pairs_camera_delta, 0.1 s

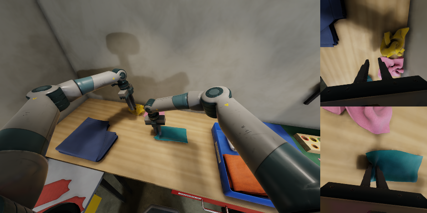R -10 195 781, 16 76 63, 98 -3 -20, 15. L -206 3 813, 17 77 62, 17 -64 75, 34. Base. Camera 675, 0 -76 -65

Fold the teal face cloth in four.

R: position x=+1 y=+1 z=+1 grip=-7 | L: position x=+0 y=+0 z=+0 | base forward=+0 left=+0 turn_left=+0.0
